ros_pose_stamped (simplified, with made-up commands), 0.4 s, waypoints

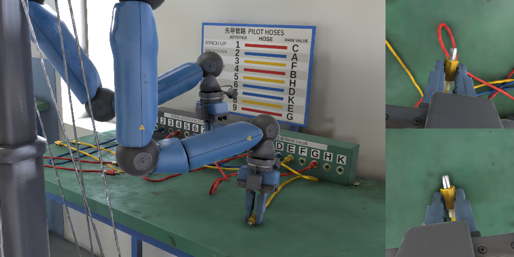R 303 -386 14, -17 -4 -98, -21 98 0, 17. L 390 -194 149, 4 -8 -100, 34 94 -6, 17. Base. Camera -577 -867 495, 77 59 -25, 62 -79 2
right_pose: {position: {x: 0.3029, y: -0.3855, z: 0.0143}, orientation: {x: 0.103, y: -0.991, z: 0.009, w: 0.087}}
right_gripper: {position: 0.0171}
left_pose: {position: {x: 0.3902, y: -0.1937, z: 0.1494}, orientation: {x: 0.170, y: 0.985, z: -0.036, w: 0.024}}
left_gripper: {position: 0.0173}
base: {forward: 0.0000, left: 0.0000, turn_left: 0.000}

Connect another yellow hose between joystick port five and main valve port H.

right_pose: {position: {x: 0.3047, y: -0.4320, z: 0.1480}, orientation: {x: 0.191, y: -0.966, z: 0.173, w: 0.020}}
right_gripper: {position: 0.0002}
left_pose: {position: {x: 0.3655, y: -0.1940, z: 0.2283}, orientation: {x: 0.056, y: 0.978, z: -0.190, w: 0.063}}
left_gripper: {position: 0.0001}
